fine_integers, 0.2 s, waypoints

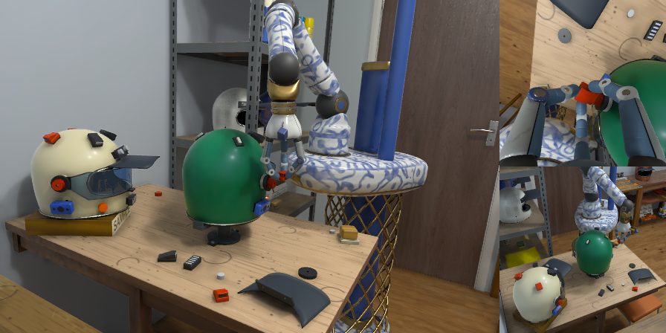R 407 224 234, -9 -2 -100, 40 -92 -2, 21, tips 0 -14 143, 19 8 145, -19 9 145. Base. Camera 908 915 429, -49 -84 -21, -87 49 5
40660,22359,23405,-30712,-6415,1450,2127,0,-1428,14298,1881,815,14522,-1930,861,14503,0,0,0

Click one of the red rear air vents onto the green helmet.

43870,20672,27533,-32461,-4341,1057,674,0,-896,14050,93,340,13608,-152,405,13699,53,-28,-5
